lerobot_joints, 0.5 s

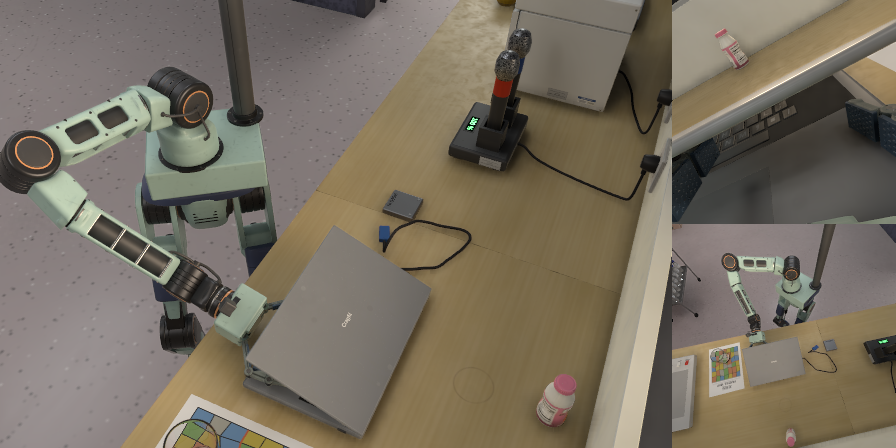R joints -130 -76 -130 121 115 31 -13, 567 188 42, 60 76 -24, 74 -64 -21, 137. Torso joints 396. Camera 1216 119 1074, -68 13 -72, 19 98 0
{"j1.pos": -129.6, "j2.pos": -76.1, "j3.pos": -129.9, "j4.pos": 121.2, "j5.pos": 114.8, "j6.pos": 30.7, "j7.pos": -13.1, "grip.pos": 99, "t1.pos": 395.6}

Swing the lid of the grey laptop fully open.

{"j1.pos": -128.1, "j2.pos": -76.6, "j3.pos": -126.6, "j4.pos": 119.2, "j5.pos": 109.0, "j6.pos": 25.9, "j7.pos": 15.3, "grip.pos": 99, "t1.pos": 394.1}
